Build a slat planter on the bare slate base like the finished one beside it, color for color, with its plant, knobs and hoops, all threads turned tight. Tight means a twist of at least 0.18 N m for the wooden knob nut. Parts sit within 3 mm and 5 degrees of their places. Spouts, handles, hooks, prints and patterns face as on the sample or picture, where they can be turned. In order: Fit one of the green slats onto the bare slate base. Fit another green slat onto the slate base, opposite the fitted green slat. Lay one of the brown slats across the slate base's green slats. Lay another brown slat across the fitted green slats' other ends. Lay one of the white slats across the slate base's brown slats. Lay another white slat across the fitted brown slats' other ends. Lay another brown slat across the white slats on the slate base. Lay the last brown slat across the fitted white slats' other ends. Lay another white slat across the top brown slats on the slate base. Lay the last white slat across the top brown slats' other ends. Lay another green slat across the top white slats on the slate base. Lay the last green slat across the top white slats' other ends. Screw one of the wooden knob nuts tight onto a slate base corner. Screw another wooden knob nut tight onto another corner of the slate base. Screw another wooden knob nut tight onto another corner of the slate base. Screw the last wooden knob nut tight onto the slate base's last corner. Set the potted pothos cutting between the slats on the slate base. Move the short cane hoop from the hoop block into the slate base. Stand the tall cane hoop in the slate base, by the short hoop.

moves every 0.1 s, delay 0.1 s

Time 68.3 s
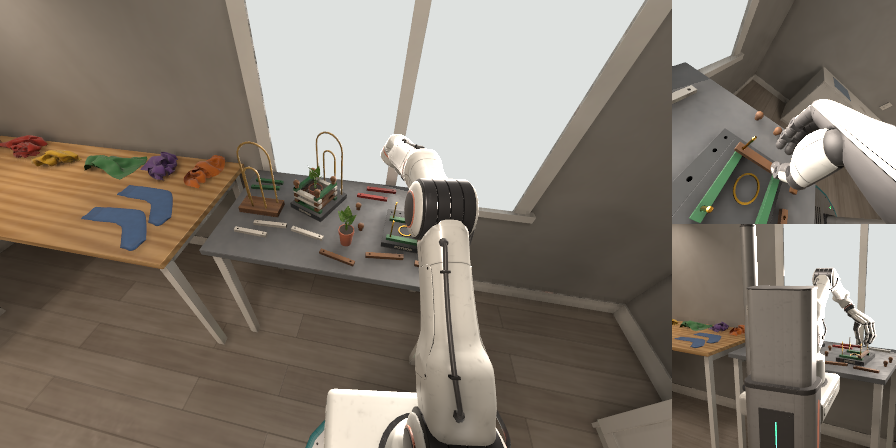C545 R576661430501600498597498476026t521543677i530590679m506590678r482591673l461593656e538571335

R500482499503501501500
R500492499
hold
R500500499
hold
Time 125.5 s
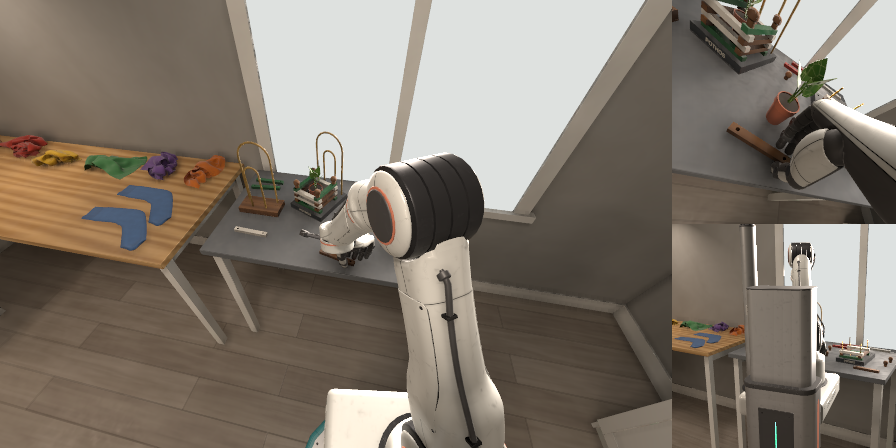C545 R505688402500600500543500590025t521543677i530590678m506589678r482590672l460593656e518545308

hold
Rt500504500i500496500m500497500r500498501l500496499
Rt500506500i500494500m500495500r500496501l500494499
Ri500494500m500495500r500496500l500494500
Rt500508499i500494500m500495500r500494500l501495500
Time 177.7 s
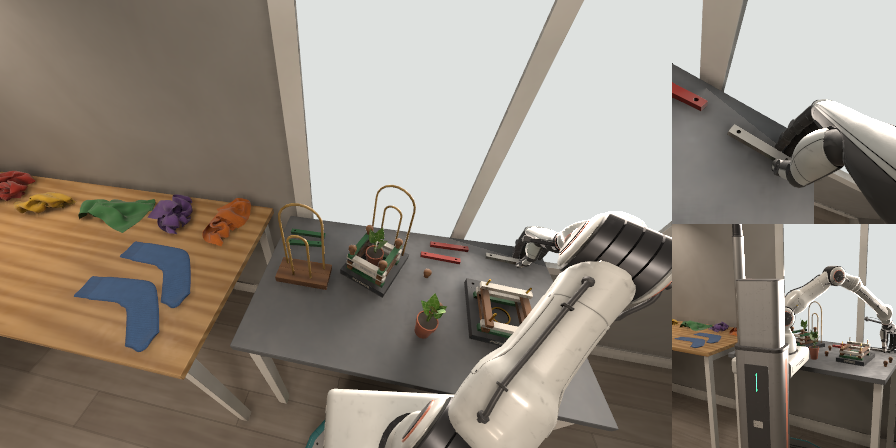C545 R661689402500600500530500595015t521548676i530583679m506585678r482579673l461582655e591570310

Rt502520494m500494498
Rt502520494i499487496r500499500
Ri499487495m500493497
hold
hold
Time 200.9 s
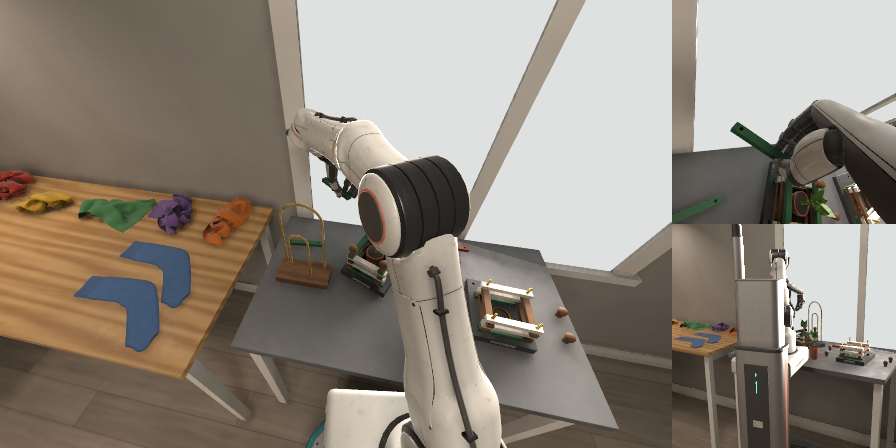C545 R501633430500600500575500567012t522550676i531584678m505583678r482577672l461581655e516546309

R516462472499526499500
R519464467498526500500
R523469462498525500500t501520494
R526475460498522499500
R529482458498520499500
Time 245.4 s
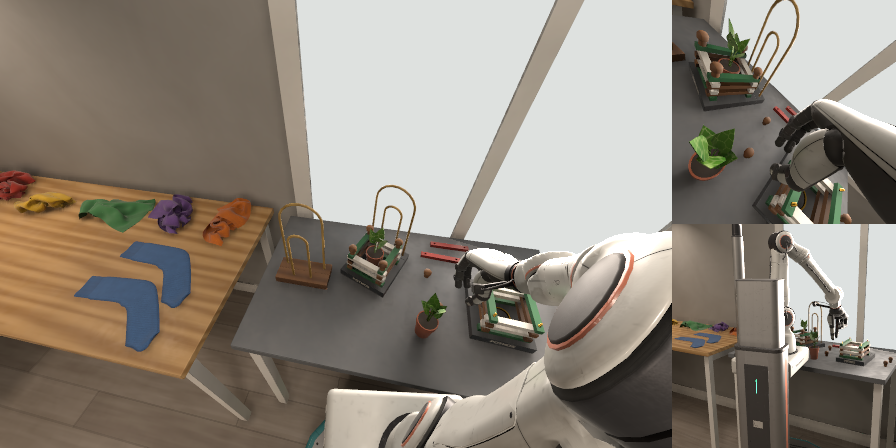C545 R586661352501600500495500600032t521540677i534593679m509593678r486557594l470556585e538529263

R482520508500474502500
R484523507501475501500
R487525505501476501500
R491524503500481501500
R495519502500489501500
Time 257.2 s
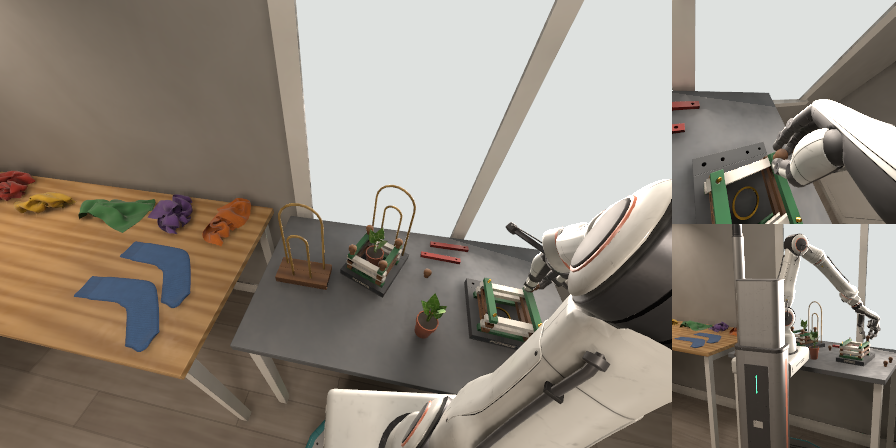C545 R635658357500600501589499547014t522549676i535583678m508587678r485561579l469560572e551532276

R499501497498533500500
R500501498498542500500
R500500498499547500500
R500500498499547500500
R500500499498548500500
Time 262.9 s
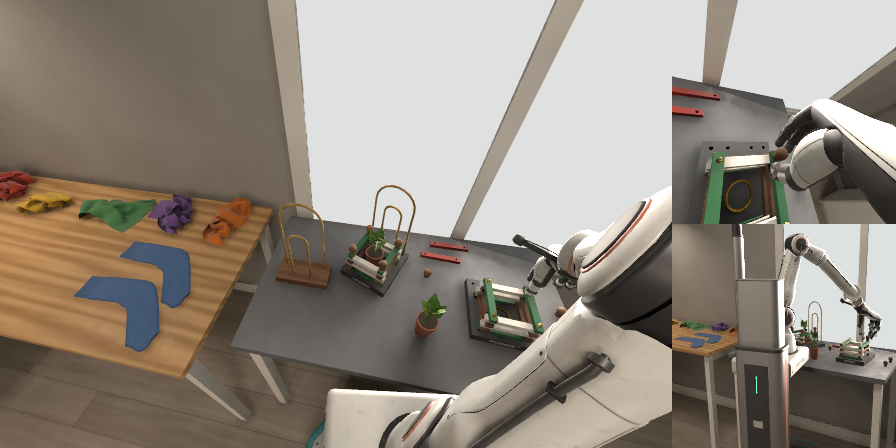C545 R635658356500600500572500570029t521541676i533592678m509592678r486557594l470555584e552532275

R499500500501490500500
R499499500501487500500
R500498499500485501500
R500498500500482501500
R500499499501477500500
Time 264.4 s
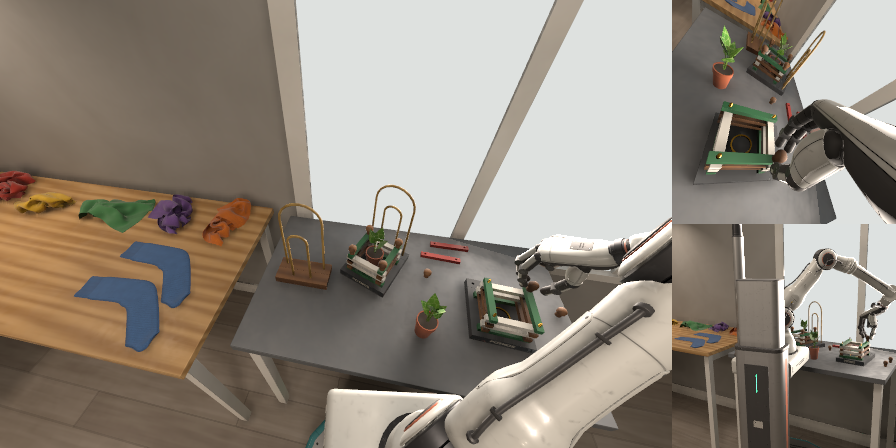C545 R636658356501600502420499560029t521541676i533592678m509592677r486557594l470555584e585550290

R499501499498489500500
hold
hold
hold
Rt500503500i500498500m500497500
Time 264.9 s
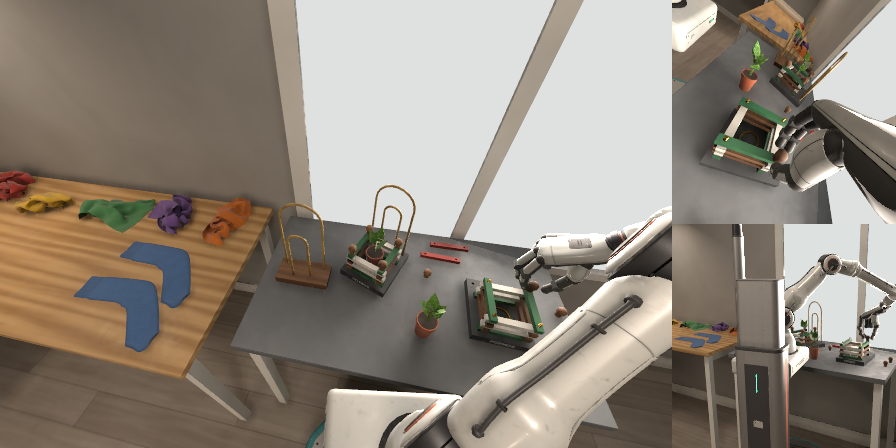C545 R636659356500600500409500542029t521541676i533592678m509592677r486557594l470555584e588555294

Rt500504500i500496500m500496500
R499499499500501500500t500504500
Rt500504500i500496500m500501500
R500499499500502500500t500503500i500496500
R499499499500505500500t500503500
R498499498500514500500t500504500i500501500
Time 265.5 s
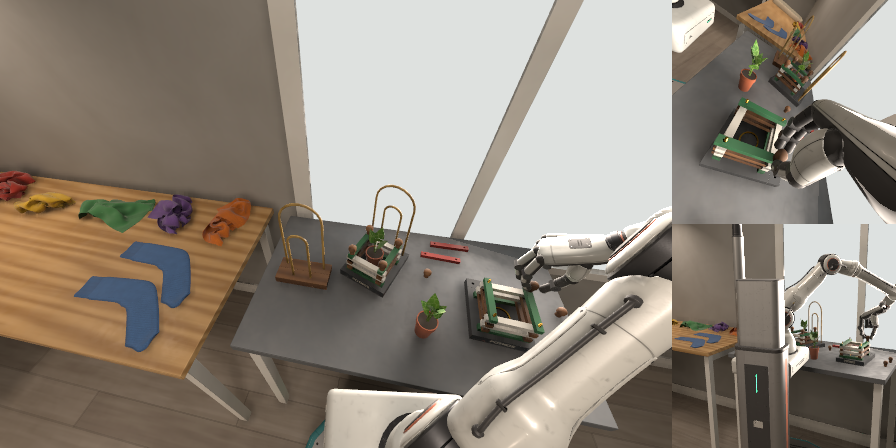C545 R636659356500600500410500543021t522546676i533587678m509590678r486557594l470555584e588555294

R498499498500524500500t500502500i500499500m500499500
R498498499500535499500t501507498i499497499m500497499r500500497l500500498
R497499499501544499500t501513496i499493498m500493498r500500496l501501496
R496498499501548499500t502518494i498491497m499491497r500500496
R496498499501548499500t502518494i499491497m499491497r500500496l501501496
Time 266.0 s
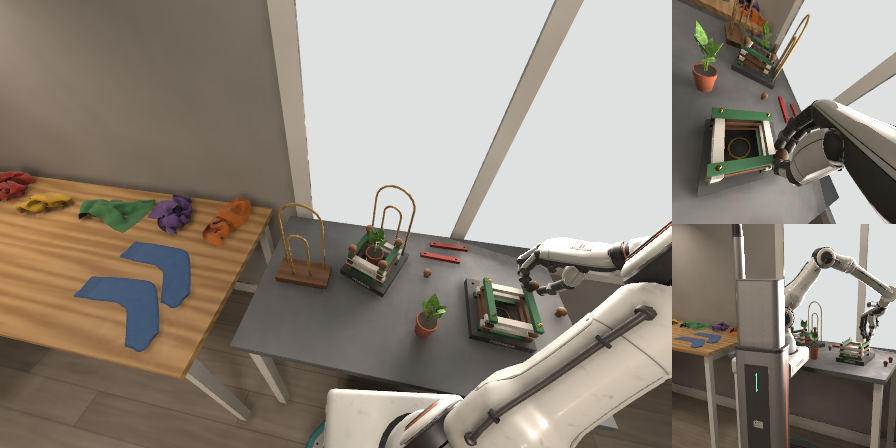C545 R636659356499600499437501578018t522549676i534586678m509590677r486557593l469556583e580545286

R496499500501547498500t502519493i498490497m499490496r500500496l501501497
R497499500500546498500m500491497r500500496l501501497
R497498500500540498500t502518494r500501496l500501497
R498499500500535498500r500501496l500501497
R498499499500528498500
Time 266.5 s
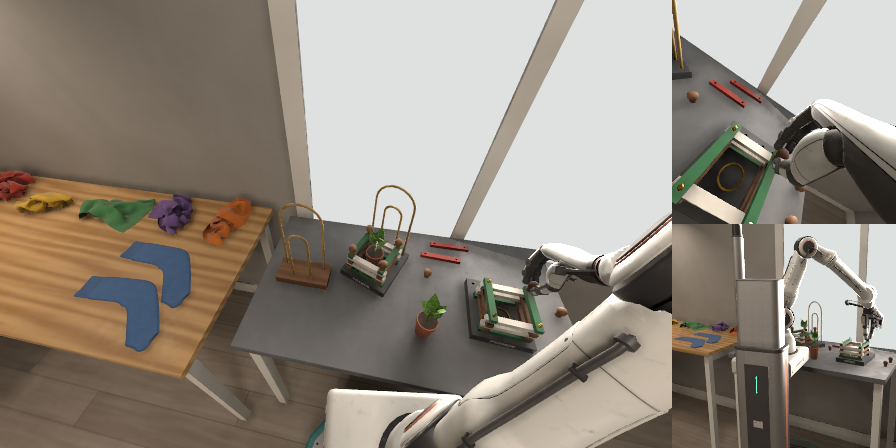C545 R635659356499600500527500596015t521551676i533584677m508590677r486557586l470558577e561534277

R498499499499521499500m500490496r500501496l500501497
R499500499499517499500
R499500498499514499500
R499500498499512499500r499502498l500501499
R499500498499510499500
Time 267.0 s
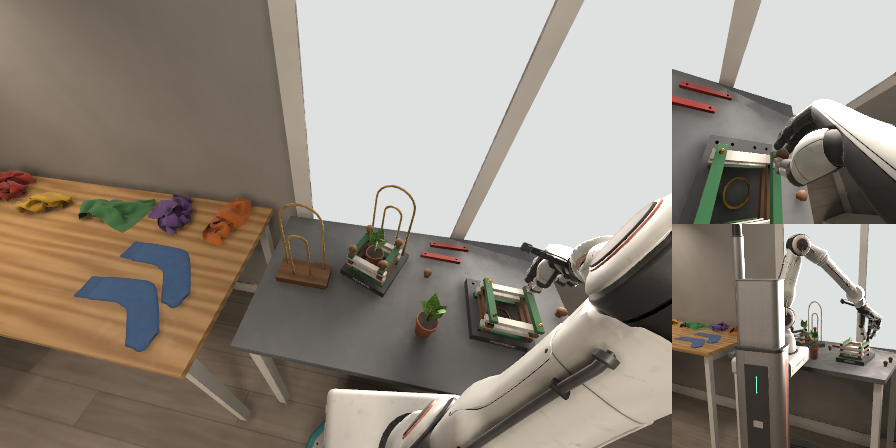C545 R635659356499600501562500579015t521551676i533585678m509590677r486558581l469559573e554532275

R499500497499509500500
R500500497499508500500
R500500497499509500500
R500500497499509499500
R500500497499509499500
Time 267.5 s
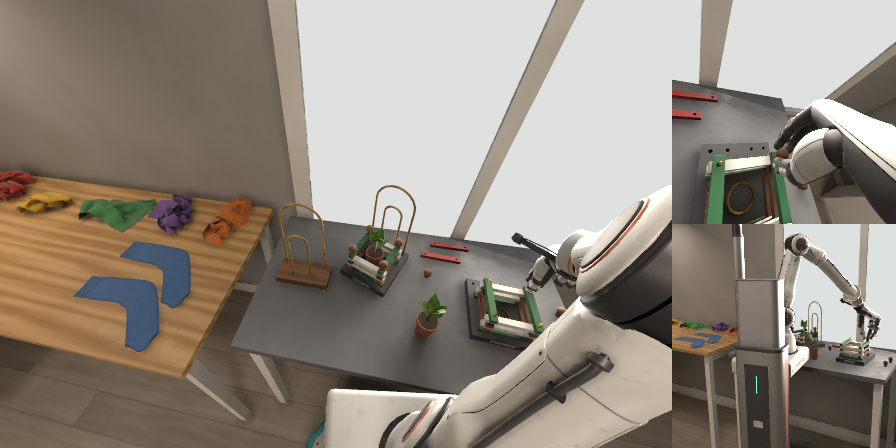C545 R635658357500600501576500565015t522551676i534585678m509590677r486560580l469560572e552532275

R500500497499510500500
R500500497499513500500
R500500497499515500500
R500500497499521500500
R501499497499526499500
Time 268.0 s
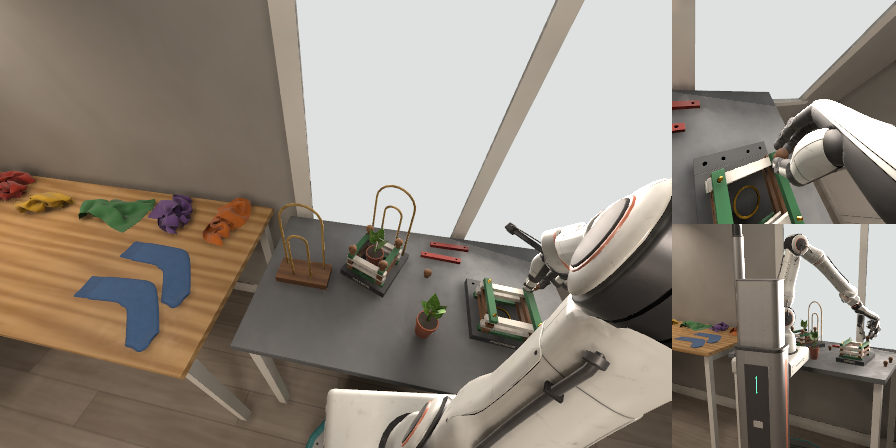C545 R634659357499600501588500547015t522551676i534585678m509590677r486560580l469560572e551532276

R501499498498532499500
R501499498498540499500
R501498498499545500500
R501498498499548500500
R501498498498548500500
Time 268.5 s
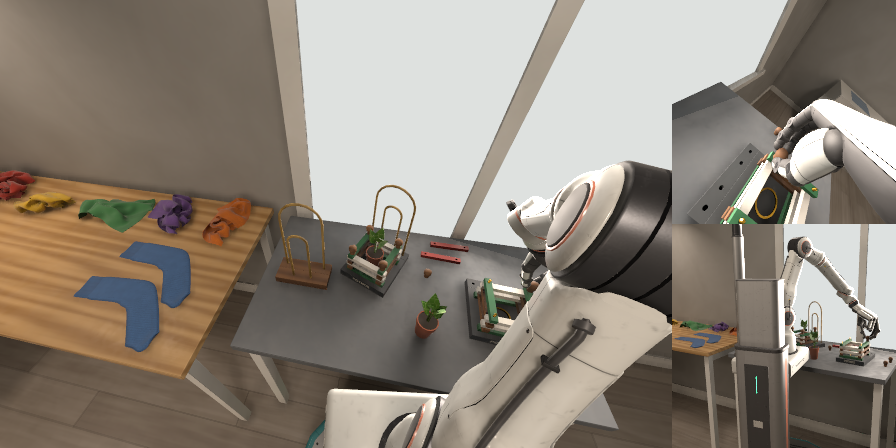C545 R635659358500600501600500491015t523551676i534585678m509589677r486560580l469560572e554535287

R501498499498549500500
R501498499499548500500
R501498498499548501500
R501498498499548501500t499518494r500502499
R500498498499549501500
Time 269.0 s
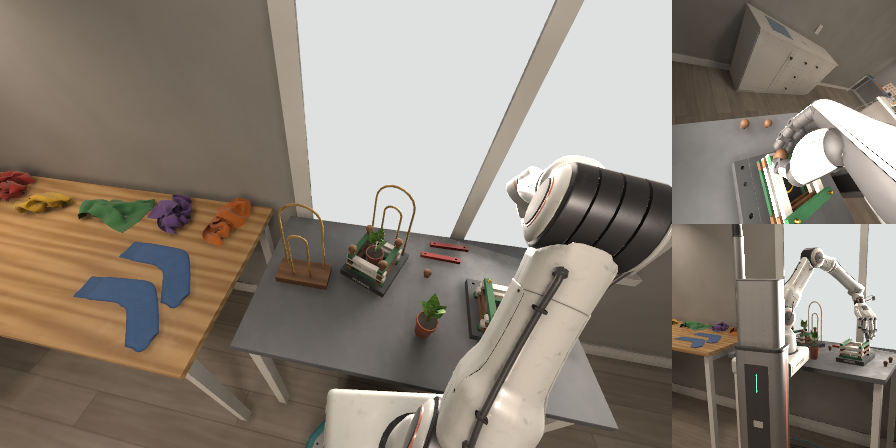C545 R636659358501600501545500411015t523550676i534584678m509589677r486560580l469560572e565548306

R500498498500549501500
R500498498500548501500
R499498498500549501500
R499498499501549500500
R499498499501547500500
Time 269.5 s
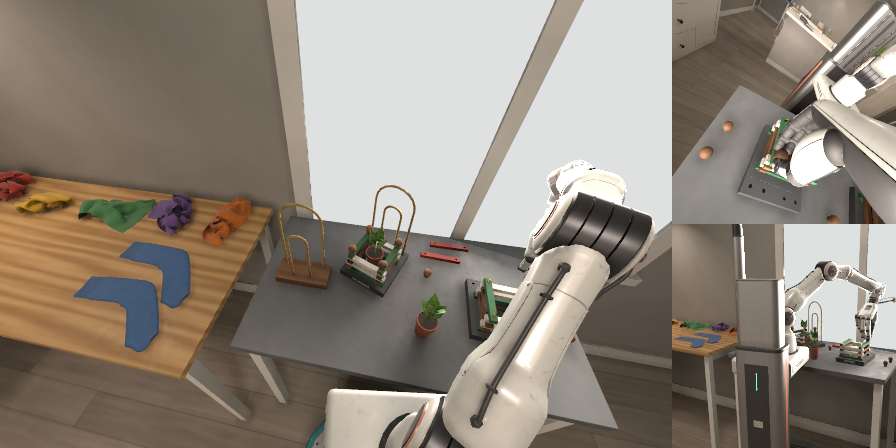C545 R637659357501600500463500407015t522550676i533584678m509589677r486561579l469560572e582565314

R498498498501547501500
R498498499501543501500
R498497499502531501500
R498497499502519500500
R498497500501508500500
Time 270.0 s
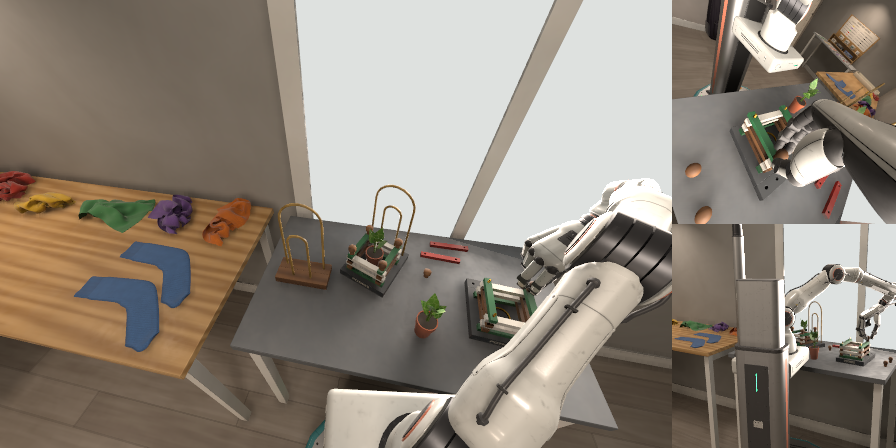C545 R637659356500600499404500471015t522550676i533584678m509589677r486561579l469560572e591567307

hold
hold
Rt499511497i499494498m500495498
R498498500501498500500t500502500i500499500m500499500
R498498500501496500500t500499500i500501500m500501500
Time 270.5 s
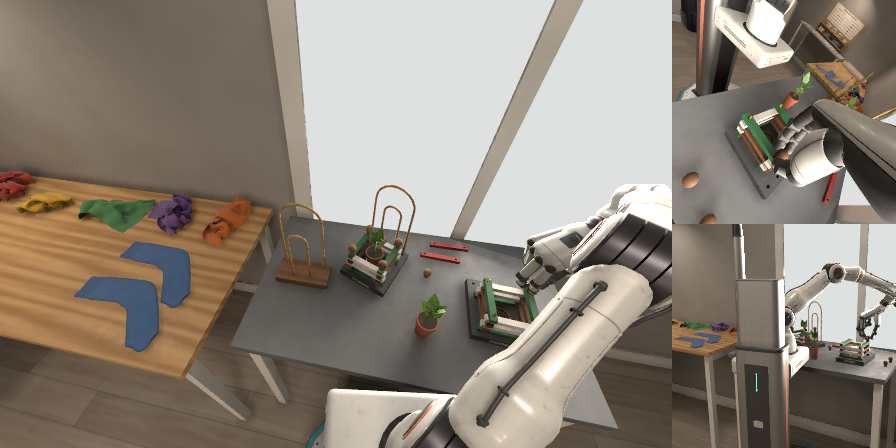C545 R637659356500600499402500478016t522550676i534584678m509589677r486561579l469560572e591566306

R499498500501494500500t500499500i500502500m500502500
R499499501500486500500t499499500i500502500m500502500
R499499500500477500500t500498500i500502500m500503500
R499499501500466499500t499497499i499503500m500503500
R499500500500456499500i499503499m500501500
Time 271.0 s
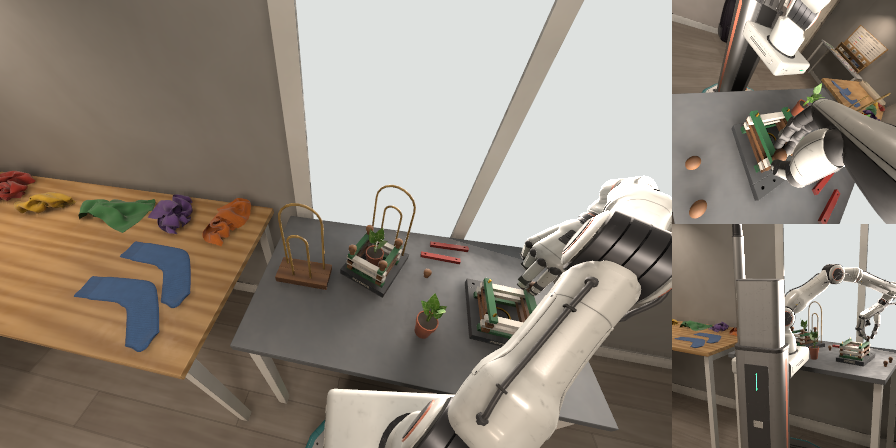C545 R637659356499600501409500459022t522547677i534588678m509591677r486561579l469560572e590567308

R498500501499452499500i500501500m500498500
R498499500499451499500
R499498500499451499500t500498500i500501500r500499502l500500503
R498498499499450500500t500498501i500501500m500500501r500497509l501497507
R498498499498450499500t500498501m500501500l501498505
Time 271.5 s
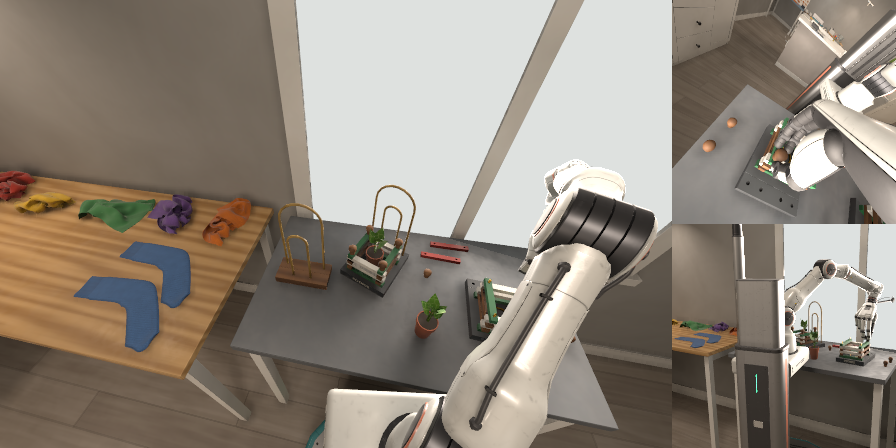C545 R636659357500600502472502404025t522544676i534590678m509591677r486561580l469560573e579561313

R498498499499451499500r500499505l500499503
R498498499499451499500t500499500r500500503l501498504
R498498499499450499500r500500503
R498498499500451499500l501498504
R498498498500451499500i500501500r500500503l500500503
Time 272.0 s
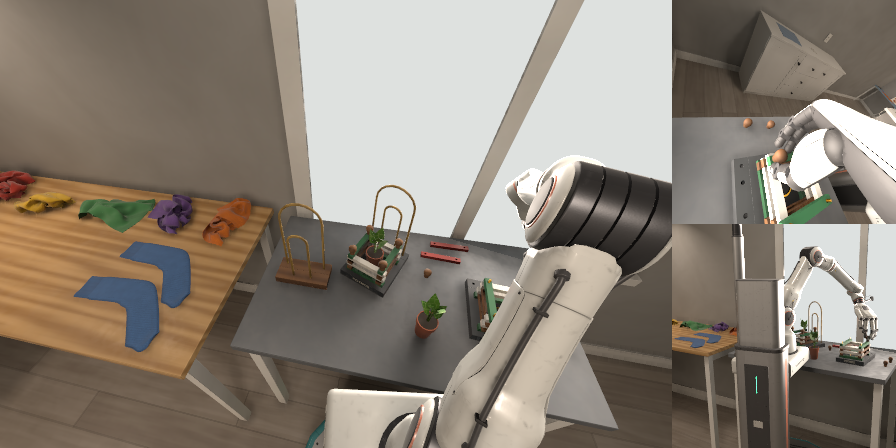C545 R636659357499600500568501426029t521541677i534591678m509592677r486558590l470556582e563545303

R498498498500450499500
R497499498500451500500r500499502l501500502
R497499497500451500500r500499502l501500501
R498499497501453499500
R498499498501461499500
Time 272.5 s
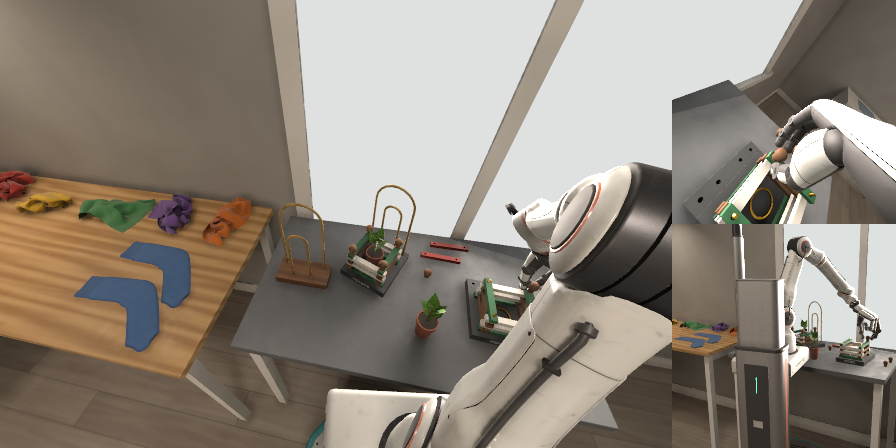C545 R635659357499600499600501509030t521541677i534592678m509592677r486557593l470555585e553534284

R498499498501470500500
R498499499501476500500
R499499499501481500500
R500498499501485500500
R500499499500488500500
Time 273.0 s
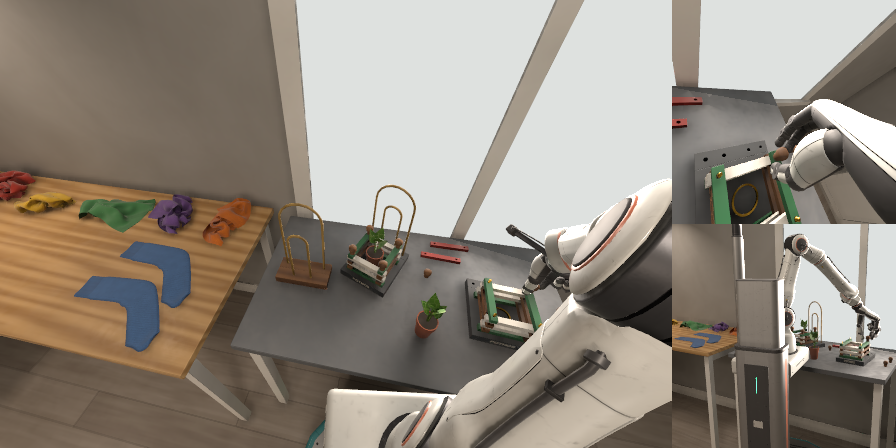C545 R635659357499600500584501555030t521541677i534592678m509592678r486557594l470556585e552532276

R499500499500490500500
R498500499501491500500
R499499499501491500500
R499499500501491500500
R499499500500491500500
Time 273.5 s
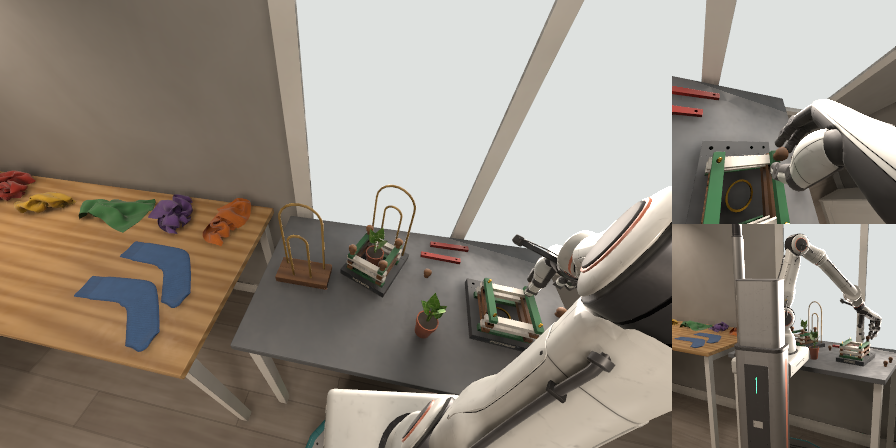C545 R635659356500600500572500569030t521541677i534592678m509592678r486557594l470556585e552532275

R499499500500491500500m500499501
R499499500501489500500
R499499499501487501500
R500499500500484501500
R500499500500480500500m500499499
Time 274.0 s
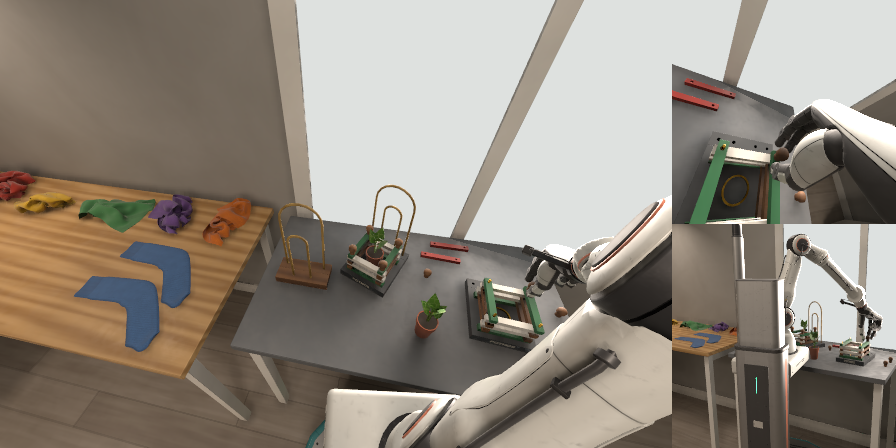C545 R635659356500600500556500583030t521541677i534592678m509593679r486557594l470556585e555532275

R500499499501475500500
R500499499501469500500
R501500499501463501500
R501499498500458501500
R502499498500454501500
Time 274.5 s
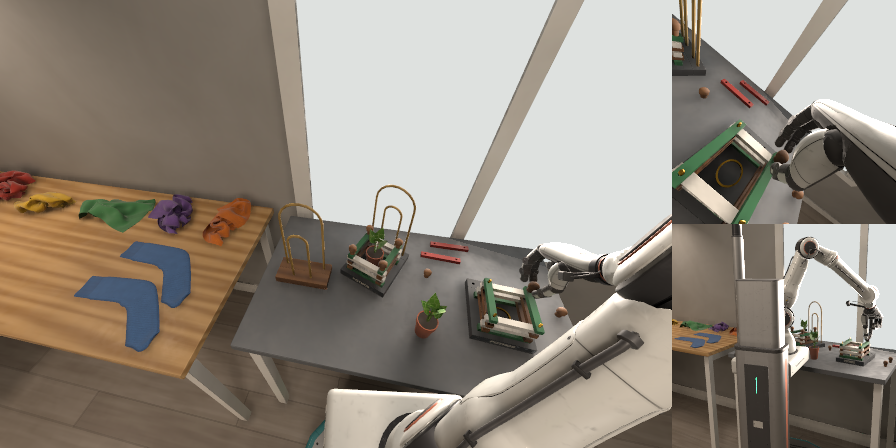C545 R635659356501600500509500600029t522541677i534592678m509592678r486557594l470556585e564535278

R502500498500452501500
R502501498500451502500
R502501498499452502500
R502501499498459501500
R501500499498468501500
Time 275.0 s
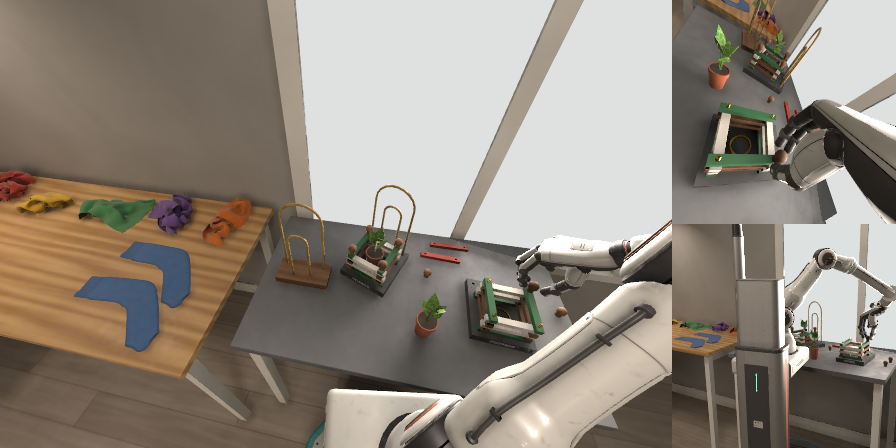C545 R636658356501600502422500562029t521541677i534592678m509592678r486557594l470556585e583548288

R500500499498481501500
hold
hold
R499500499499500500500
hold
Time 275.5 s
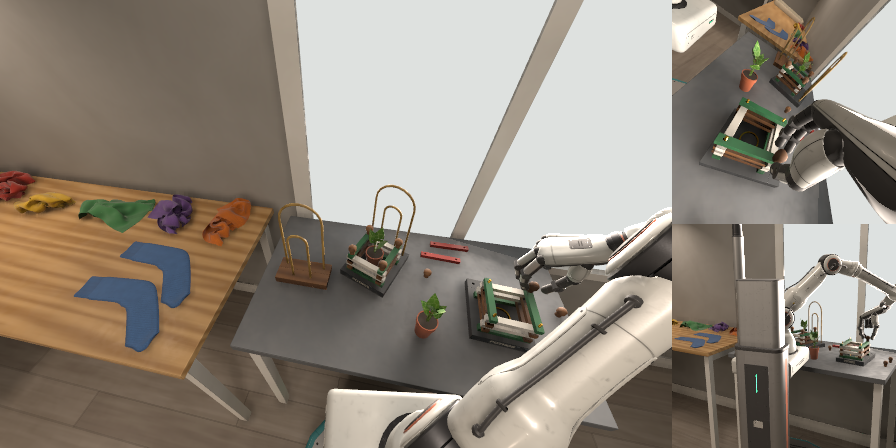C545 R636659356500600500409500542029t521541677i534592678m509592678r486557594l470556585e588555294

R499499499t500505500i500495500m500495500
hold
R499499499500501500500i500495500m500495500
Rt500504500i500495500m500500499
R500499499500502499500t500499500i500495500
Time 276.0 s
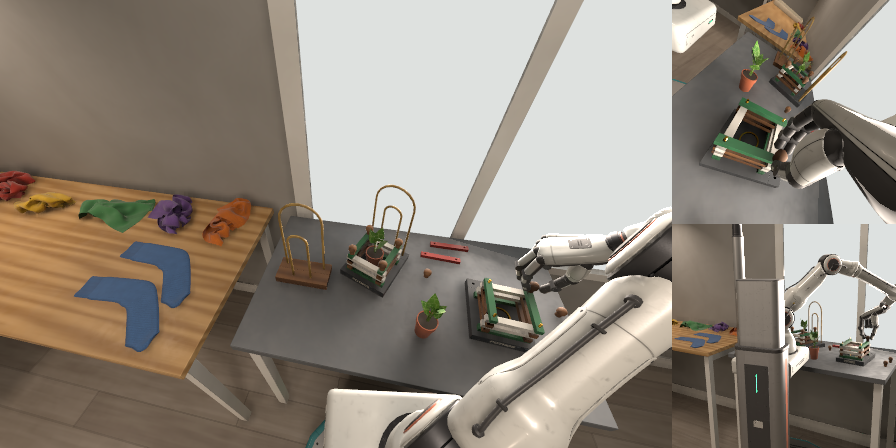C545 R636659356500600500409500543021t522546677i534587678m509588678r486557594l470556585e588555294

R499499499500503499500i500495500
R498499499500509500500t500504499i499498499m500497499
R499499499500518500500t501513497i499495498m500494499r500500496l500500497
R499499498500529500500t501517495i498494497m500492498l501500496
R497499499501540499500t502517495i498491497m500491497r500500496
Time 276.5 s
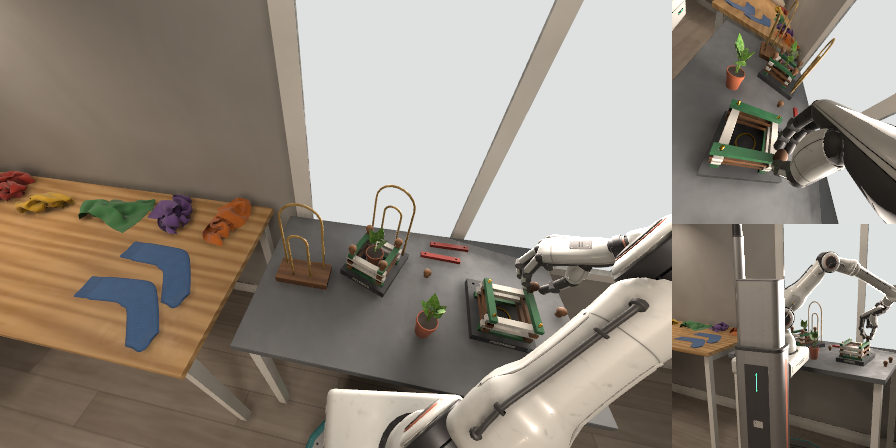C545 R636659356500600499417500556018t521547676i534584678m509588677r486557593l470556584e586552292

R497499499501546499500t502518494i498490496m499490496r500500496l501501496
R496499499501548499500t502519494m499490496r500500496
R496499500501548499500r500501496l501501497
R496499500500546498500i498491497r500501496l500501497
R497499500500542498500
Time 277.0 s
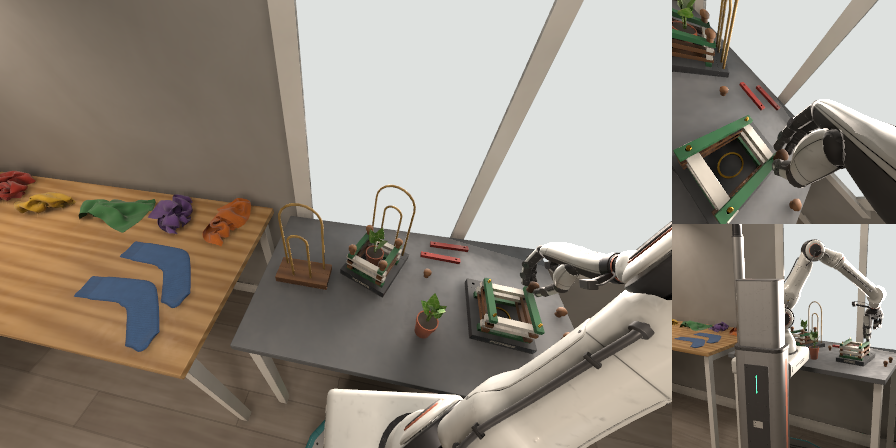C545 R636659356499600500497500600015t521548676i534583677m508587677r486558586l470557578e570539280

R497499500500537498500t503519494r499501496l500501497
R497499499500532499500
R497500499500525499500r499501497l500501497
R497500499499519499500
R498500499499515499500t503518494m500489495r500502498l500501498
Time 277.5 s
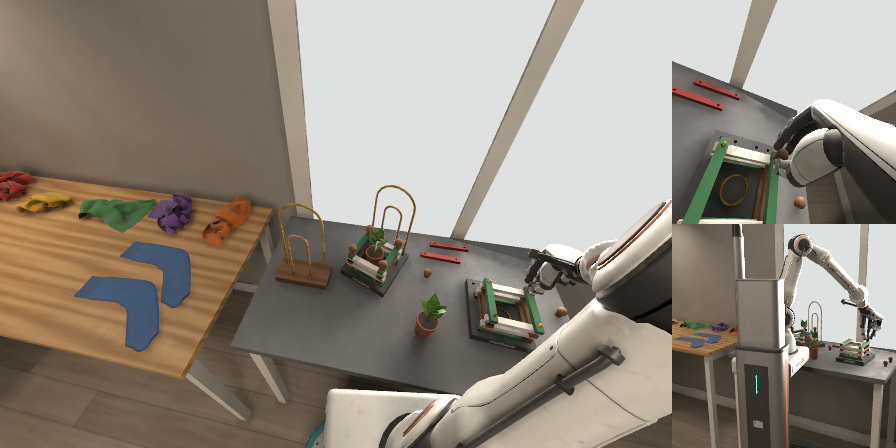C545 R635659356499600501555500583015t521549676i534584678m508588678r486559581l469559573e556533275

R498500499499512499500
R498500499499510499500
R498500498499509500500
R498500498499509500500
R498500498499509500500
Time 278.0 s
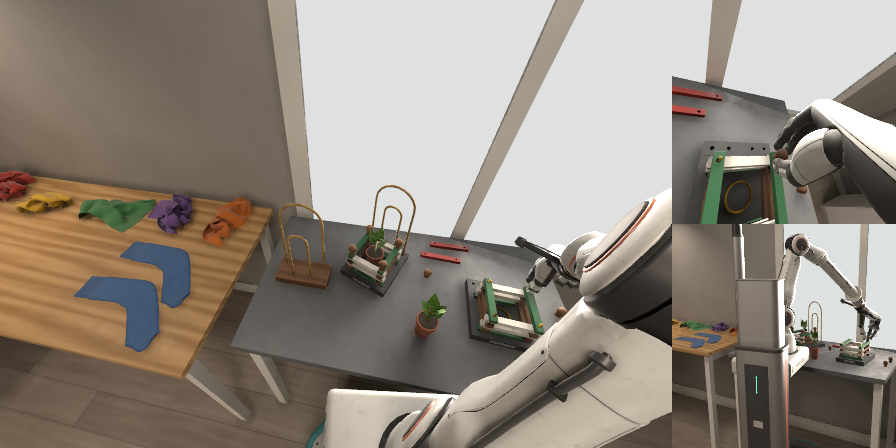C545 R635659356500600501571499571015t521549676i534584678m508588677r486560580l469559572e553532275

R498500498499508500500
R499500498499508500500
R499500498499509500500
R499500498498511500500
R499500498498514499500
